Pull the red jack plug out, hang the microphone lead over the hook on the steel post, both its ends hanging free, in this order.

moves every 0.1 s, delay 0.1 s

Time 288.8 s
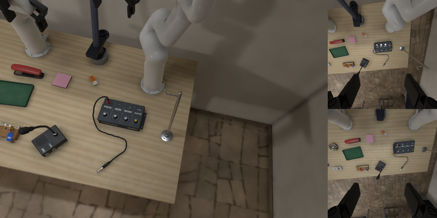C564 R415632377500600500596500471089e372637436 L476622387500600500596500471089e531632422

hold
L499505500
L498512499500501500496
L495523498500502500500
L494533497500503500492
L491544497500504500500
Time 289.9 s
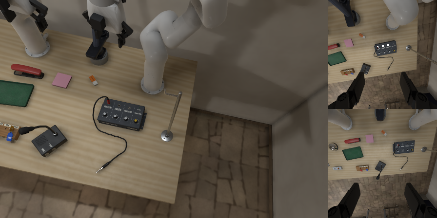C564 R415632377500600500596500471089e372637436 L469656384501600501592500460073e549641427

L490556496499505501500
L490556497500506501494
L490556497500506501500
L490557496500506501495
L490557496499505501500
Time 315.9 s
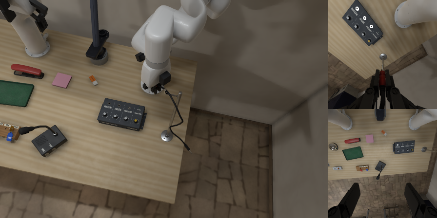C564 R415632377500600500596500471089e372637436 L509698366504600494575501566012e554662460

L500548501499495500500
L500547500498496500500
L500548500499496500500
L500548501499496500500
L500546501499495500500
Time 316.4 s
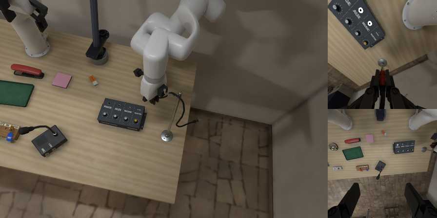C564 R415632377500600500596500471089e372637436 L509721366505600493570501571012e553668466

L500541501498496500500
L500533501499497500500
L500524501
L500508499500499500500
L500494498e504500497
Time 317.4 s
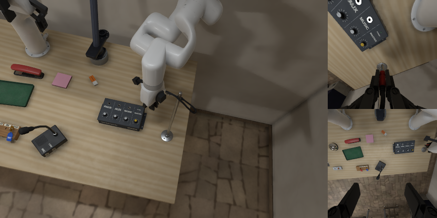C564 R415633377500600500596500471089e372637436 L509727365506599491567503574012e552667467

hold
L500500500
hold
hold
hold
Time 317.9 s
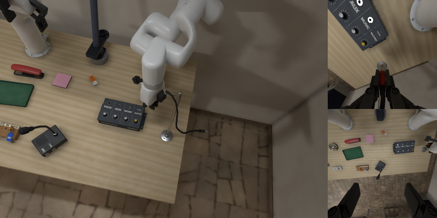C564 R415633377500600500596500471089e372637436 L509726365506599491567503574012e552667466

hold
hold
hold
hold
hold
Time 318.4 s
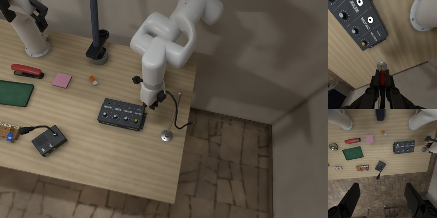C564 R415633377500600500596500471089e372637436 L509726365506599491567503574012e552667466

hold
hold
hold
hold
hold
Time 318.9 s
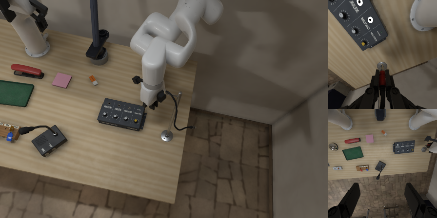C564 R415633377500600500596500471089e372637436 L509726365506599491567503574012e552667466

hold
hold
hold
hold
hold
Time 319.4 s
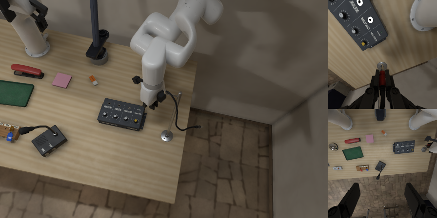C564 R415633377500600500596500471089e372637436 L509726365506599491567503574012e552667466

hold
hold
hold
hold
hold
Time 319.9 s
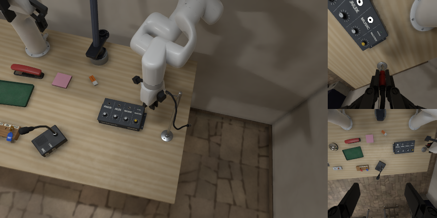C564 R415633377500600500596500471089e372637436 L509726365506599491567503574012e552667466

hold
hold
hold
hold
hold
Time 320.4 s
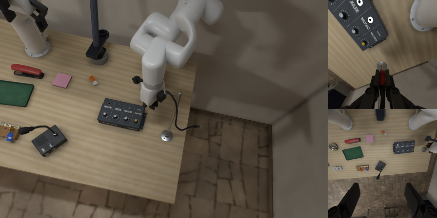C564 R415633377500600500596500471089e372637436 L509726365506599491567503575012e552667466

hold
hold
hold
hold
hold
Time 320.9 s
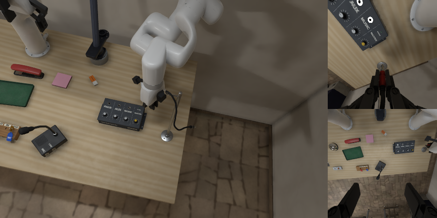C564 R415633377500600500596500471089e372637436 L509726365506599491567503575012e552667466

hold
hold
hold
hold
hold
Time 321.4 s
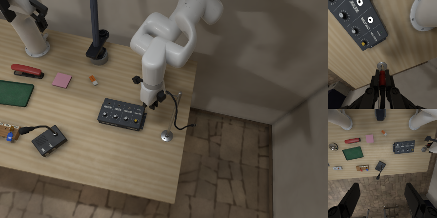C564 R415633377500600500596500471089e372637436 L509726365506599491567503575012e552667466

hold
hold
hold
hold
hold
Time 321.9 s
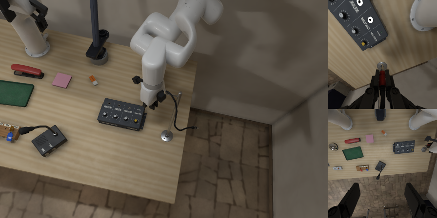C564 R415633377500600500596500471089e372637436 L509726365506599491567503575012e552667466

hold
hold
hold
hold
hold
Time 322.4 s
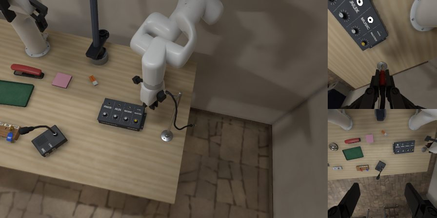C564 R415633377500600500596500471089e372637436 L509726365506599491567503575012e552667466

hold
hold
hold
hold
hold
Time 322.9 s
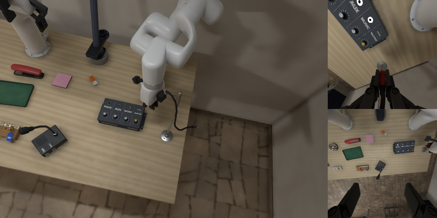C564 R415633377500600500596500471089e372637436 L509726365506599491567503575012e552667466

hold
hold
hold
hold
hold
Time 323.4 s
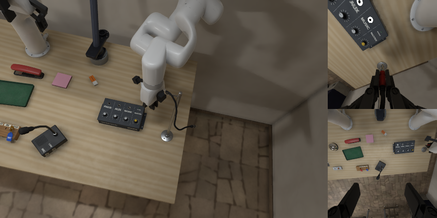C564 R415633377500600500596500471089e372637436 L509726365506599491567503575012e552667466

hold
hold
hold
hold
hold
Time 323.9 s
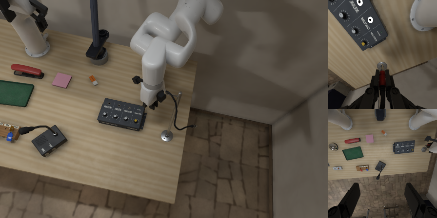C564 R415633377500600500596500471089e372637436 L509726365506599491567503575012e552667466

hold
L500500500500500501528
hold
hold
hold
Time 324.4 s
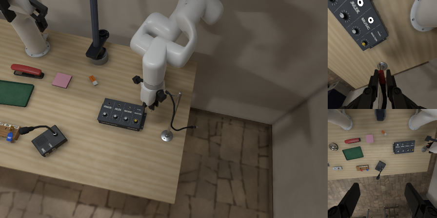C564 R415633377500600500596500471089e372637436 L509726365505599491567503574024e552668466

hold
hold
L499500501500500499511
L494499505
L487496511500500500528
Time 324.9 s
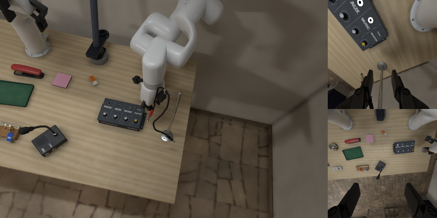C564 R415633377500600500596500471089e372637436 L508726365506599491567503575044e552668466

L477490516
L469484519500500500531
L464480520
L465478518501500501520
L471481514501500501500
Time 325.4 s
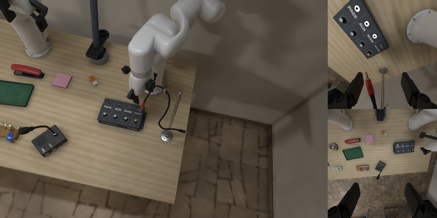C564 R415633377500600500596500471089e372637436 L493718375506599490566503575089e557669463

L479485510
L488492505
L494496502
hold
hold
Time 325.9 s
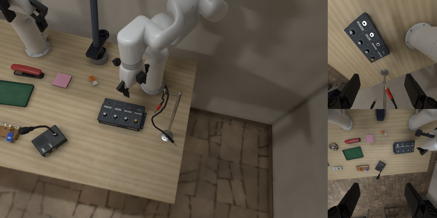C564 R415633377500600500596500471089e372637436 L489715377506599491566503575089e557666460

hold
hold
hold
hold
hold
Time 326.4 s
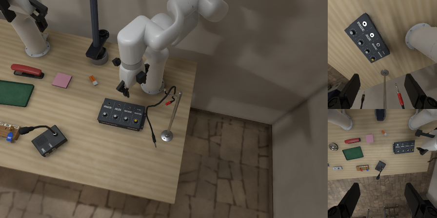C564 R415633377500600500596500471089e372637436 L489715377506599491566503575089e557666460

hold
hold
hold
hold
hold
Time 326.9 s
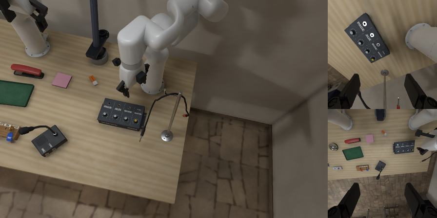C564 R415633377500600500596500471089e372637436 L489715377506599491566503575089e557666460

hold
hold
hold
hold
hold
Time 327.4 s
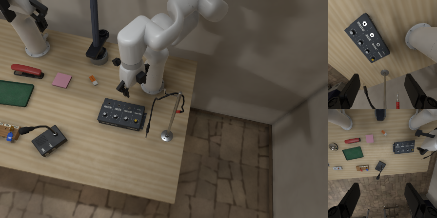C564 R415633377500600500596500471089e372637436 L489715377506599491566503575089e557666460

hold
hold
hold
hold
hold
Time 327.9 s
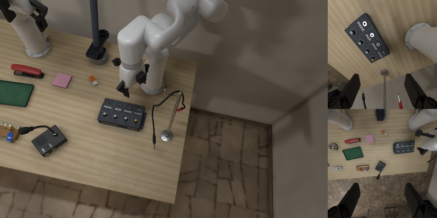C564 R415633377500600500596500471089e372637436 L489715377506599491566503575089e557666460

hold
hold
hold
hold
hold
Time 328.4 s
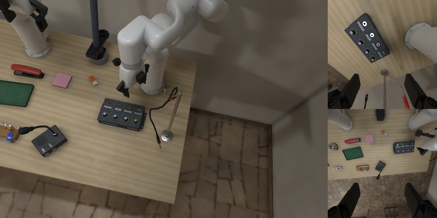C564 R415633377500600500596500471089e372637436 L489715377506599491566503575089e557666460

hold
hold
hold
hold
hold
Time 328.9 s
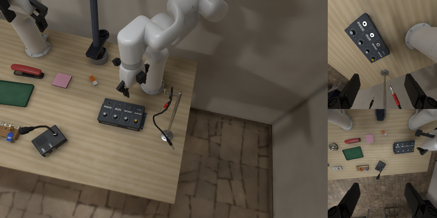C564 R415633377500600500596500471089e372637436 L489715377506599491566503575089e557666460

hold
hold
hold
hold
hold
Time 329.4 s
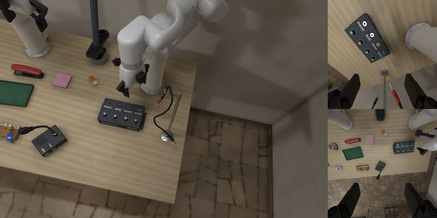C564 R415633377500600500596500471089e372637436 L489715377506599491566503575089e557666460

hold
hold
hold
hold
hold
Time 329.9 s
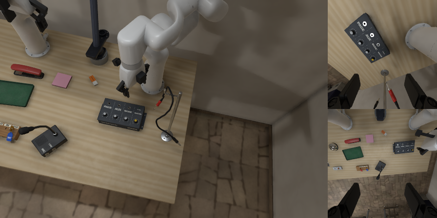C564 R415633377500600500596500471089e372637436 L489715377506599491566503575089e557666460

hold
hold
hold
hold
hold
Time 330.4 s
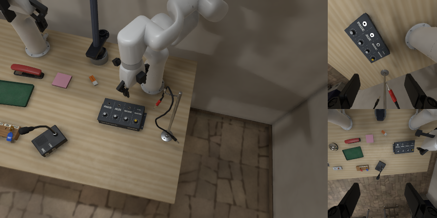C564 R415633377500600500596500471089e372637436 L489715377506599491566503575089e557666460

hold
hold
hold
hold
hold
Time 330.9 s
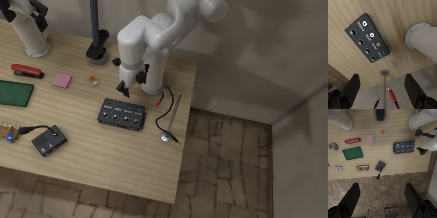C564 R415633377500600500596500471089e372637436 L489715377506599491566503575089e557666460

hold
hold
hold
hold
hold
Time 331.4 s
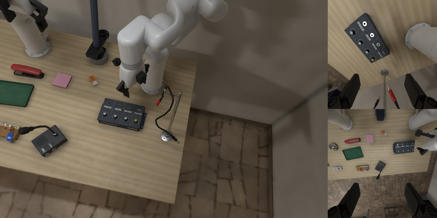C564 R415633377500600500596500471089e372637436 L489715377506599491566503575089e557666460

hold
hold
hold
hold
hold
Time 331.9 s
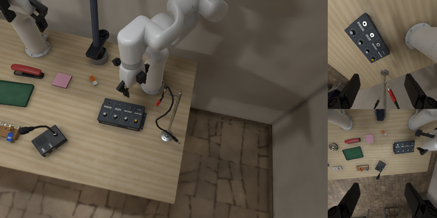C564 R415633377500600500596500471089e372637436 L489715377506599491566503575089e557666460

hold
hold
hold
hold
hold
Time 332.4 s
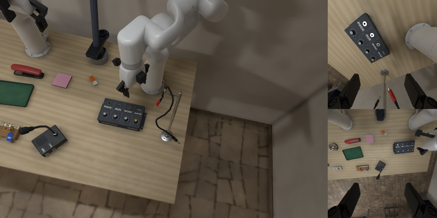C564 R415633377500600500596500471089e372637436 L489715377506599491566503575089e557666460

hold
hold
hold
hold
hold
hold
